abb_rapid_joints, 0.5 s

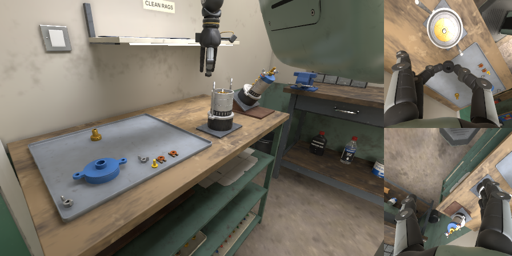R joints 141 36 -123 121 -69 34 79, 449 -184 362, 0 0 -100, 0 100 0, 126, tips 0 -75 145, 23 74 147, 0 74 147, -23 74 147. L joints 111 20 -117 81 -74 22 149, 605 142 247, 0 0 -100, -100 2 0, 18, tips 0 20 145, 23 -83 144, 0 -16 146, -23 -78 145. Torso joints 831. Base. Camera -153 219 343, 92 -2 -40, -2 -100 2
T_ROB_R: MoveAbsJ [140.8,35.8,-123.2,120.5,-69.4,33.8,78.9], vmax, fine, tool0;
T_ROB_R: g_MoveTo 126.1;
T_ROB_R: Set_thumb [0.0,-75.3,145.1];
T_ROB_R: Set_index [23.0,73.6,146.7];
T_ROB_R: Set_middle [0.0,73.6,146.7];
T_ROB_R: Set_ring [-23.0,73.6,146.7];
T_ROB_L: MoveAbsJ [111.4,20.1,-117.2,81.3,-73.9,22.5,148.5], vmax, fine, tool0;
T_ROB_L: g_MoveTo 18.3;
T_ROB_L: Set_thumb [0.0,19.5,144.5];
T_ROB_L: Set_index [23.0,-83.3,143.5];
T_ROB_L: Set_middle [0.0,-16.4,146.3];
T_ROB_L: Set_ring [-23.0,-78.0,145.1];
Set_torso [831.1];
Set_base [0.0,0.0,0.0];

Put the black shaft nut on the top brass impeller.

T_ROB_R: MoveAbsJ [140.8,35.8,-123.1,120.6,-69.4,33.9,79.0], vmax, fine, tool0;
T_ROB_L: MoveAbsJ [104.1,10.4,-114.7,70.8,-73.9,20.3,160.3], vmax, fine, tool0;
T_ROB_L: g_MoveTo 3.7;
T_ROB_L: Set_thumb [0.0,11.8,142.1];
T_ROB_L: Set_index [23.0,-87.9,139.5];
T_ROB_L: Set_middle [0.0,-5.0,141.8];
T_ROB_L: Set_ring [-23.0,-77.9,145.2];
